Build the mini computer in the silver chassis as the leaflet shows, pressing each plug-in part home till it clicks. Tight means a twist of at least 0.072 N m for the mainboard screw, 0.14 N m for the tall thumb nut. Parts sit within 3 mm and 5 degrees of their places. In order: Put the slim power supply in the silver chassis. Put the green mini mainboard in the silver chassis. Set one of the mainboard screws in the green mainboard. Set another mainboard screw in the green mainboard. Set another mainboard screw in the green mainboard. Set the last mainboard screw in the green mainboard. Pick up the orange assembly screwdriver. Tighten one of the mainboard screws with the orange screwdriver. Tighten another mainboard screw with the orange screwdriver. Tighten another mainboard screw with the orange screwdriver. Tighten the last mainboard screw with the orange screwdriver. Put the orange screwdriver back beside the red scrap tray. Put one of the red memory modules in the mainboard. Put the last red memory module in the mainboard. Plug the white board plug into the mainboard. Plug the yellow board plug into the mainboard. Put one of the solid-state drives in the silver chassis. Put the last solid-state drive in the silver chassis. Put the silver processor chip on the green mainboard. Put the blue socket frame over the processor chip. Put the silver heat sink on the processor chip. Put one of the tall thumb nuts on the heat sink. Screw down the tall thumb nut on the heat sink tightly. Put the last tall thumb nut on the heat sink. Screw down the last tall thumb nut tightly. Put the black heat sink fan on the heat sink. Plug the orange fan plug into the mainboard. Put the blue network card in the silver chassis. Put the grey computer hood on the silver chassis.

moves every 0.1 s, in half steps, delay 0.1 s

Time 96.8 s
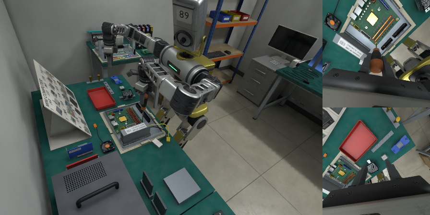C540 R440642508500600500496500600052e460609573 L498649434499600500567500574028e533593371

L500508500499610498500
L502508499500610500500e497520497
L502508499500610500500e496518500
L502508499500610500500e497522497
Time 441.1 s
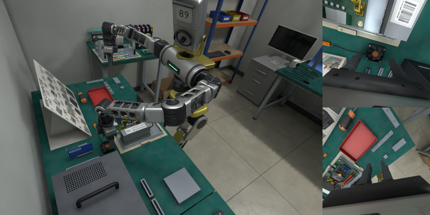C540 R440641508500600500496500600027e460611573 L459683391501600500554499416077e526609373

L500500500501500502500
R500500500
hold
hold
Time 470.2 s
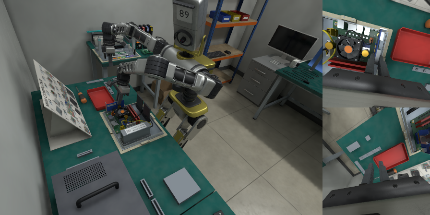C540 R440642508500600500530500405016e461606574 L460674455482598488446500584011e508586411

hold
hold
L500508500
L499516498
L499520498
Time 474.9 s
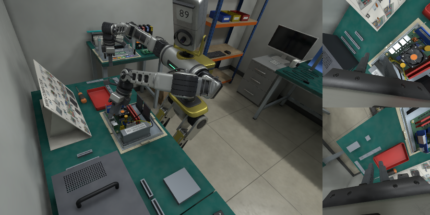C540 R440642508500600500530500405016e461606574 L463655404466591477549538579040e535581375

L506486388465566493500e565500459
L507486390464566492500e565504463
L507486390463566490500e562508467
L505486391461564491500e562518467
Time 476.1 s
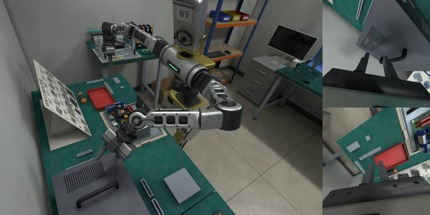C540 R440642508500600500530500405016e461606574 L468646332445575463572520434040e569594357

L504488418463544490500
L503490442473530492500
L504496468485518496500
L501498487
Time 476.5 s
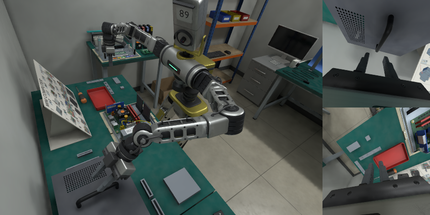C540 R440642508500600500530500405016e461606574 L469644319440571462554501416040e571596357

L499500498497500499500
hold
L498500501500500500500
hold
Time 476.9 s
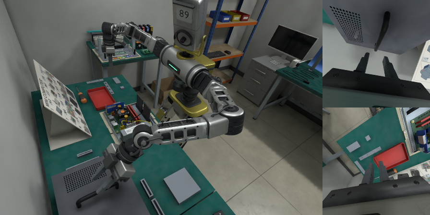C540 R440642508500600500530500405016e461606574 L469644318440571462554500416040e571596357

hold
hold
L500516500
L497532499500502500500
L497544499
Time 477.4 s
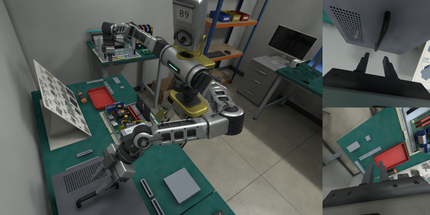C540 R440642508500600500530500405016e461606574 L468647318440571462554500416040e570597357

L499546498
L500538500
L500526500
L500514500
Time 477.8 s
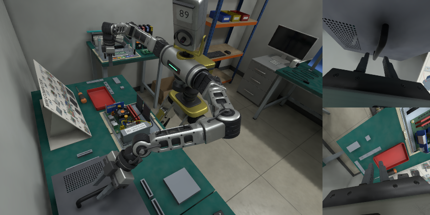C540 R440642508500600500530500405016e461606574 L468655318440571463553500415040e569600356

hold
hold
L500500500502500499460
hold
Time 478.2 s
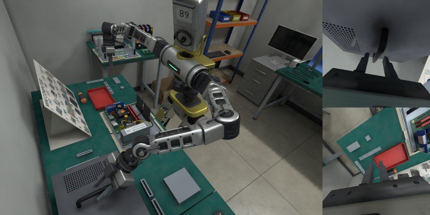C540 R440642508500600500530500405016e461606574 L468656318440571463553501415028e569600356

hold
hold
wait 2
L502476499
L502448499499500503500
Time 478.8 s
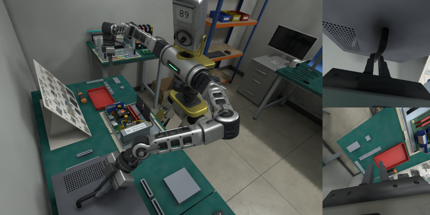C540 R440642508500600500530500405016e461606574 L468656318441572463553501415013e569600356

L499412509e515470504
L502394525e516462506
L506398545e520466507
L508414564e523470508
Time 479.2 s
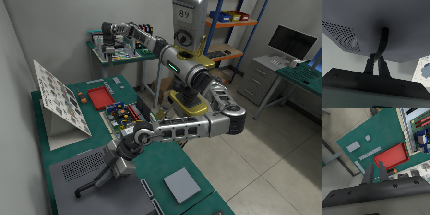C540 R440642508500600500530500405016e461606574 L469637323440571463553501415013e573593357

L510436583e523472508
L511454597
L512468604
L513476606
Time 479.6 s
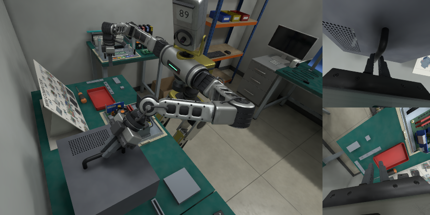C540 R440642508500600500530500405016e461606574 L472627342440571462554501416013e577588359

L514478607
L514476607e494472511
L512476608e485464515
L511476606
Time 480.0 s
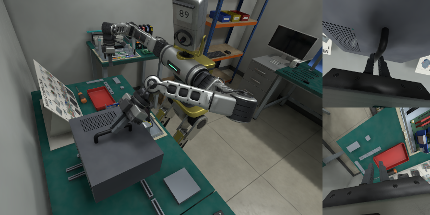C540 R440642508500600500530500405016e461606574 L474623365440571462554501416013e575582361

L513478606
L515478605500500500500
L514478607
L512478608498502501500e457448536
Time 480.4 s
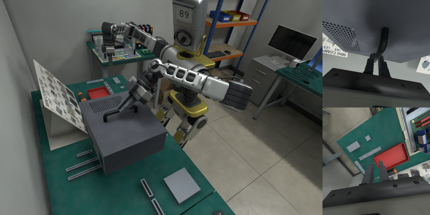C540 R440642508500600500530500405016e461606574 L477619388441571462554500416013e568574366

L514478607e456446545
L513478606e454448550
L513478606e452452555
L513478606e453452564
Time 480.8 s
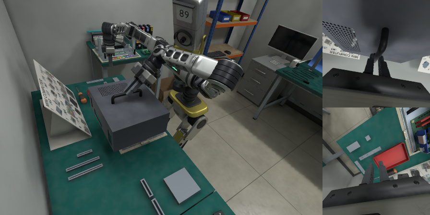C540 R440642508500600500530500405016e461606574 L480616410441571462554500416013e557563376

L513480606e455452572
L513486601e457460573
L510514583e456474565
L506544559e453490553
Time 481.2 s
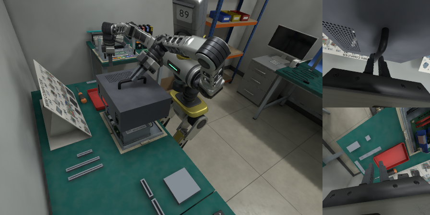C540 R440642508500600500530500405016e461606574 L483615431441571462554500416013e548554391

L504548529e463500531
L502536510e478504514
L501516502
hold
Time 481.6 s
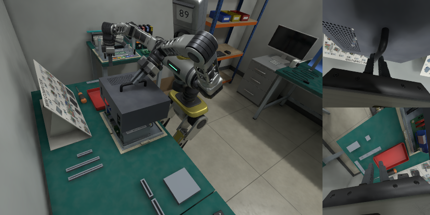C540 R440642508500600500530500405016e461606574 L483624435440571462554500416013e542555395

hold
L502496499
hold
hold
hold
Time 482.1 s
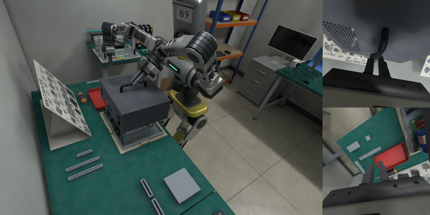C540 R440642508500600500530500405016e461606574 L483624435440571462554500416013e542555395

L499510503500498500500
L496524502
L498538501499500498500
L503546501
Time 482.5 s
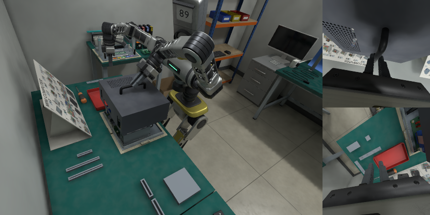C540 R440642508500600500530500405016e461606574 L482629435441571462554500416013e538556396

L503552501
L501554502
L503554501
L503552501
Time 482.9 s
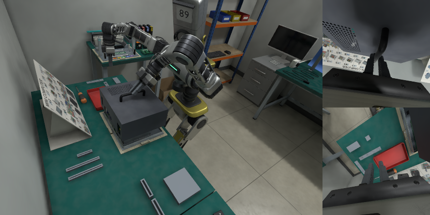C540 R440642508500600500530500405016e461606574 L482641435441571462554500416013e530560399

L503540501e476514515
L503524501e485508511
L503510501e493504505
L502500499e499500503
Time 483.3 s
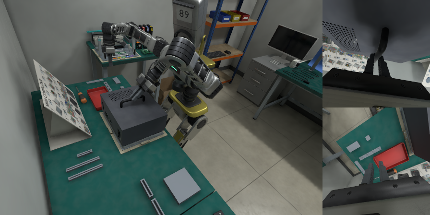C540 R440642508500600500530500405016e461606574 L483648435441571462554500416013e526563401

Le503498501
hold
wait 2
L500502500
L502506499
